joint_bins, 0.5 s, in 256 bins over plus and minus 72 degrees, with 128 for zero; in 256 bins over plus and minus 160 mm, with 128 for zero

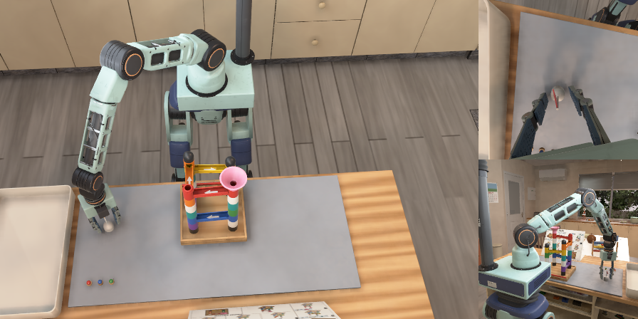R joints 47 54 13 86 -16 42 -53, 473 -352 45, 0 -1 -100, -44 90 -1, 53. Torso joints 403. Base. Camera 1231 16 1541, -55 5 -83, 7 100 1

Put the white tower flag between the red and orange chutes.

128 130 128 127 128 127 128 98 128 128 128 128
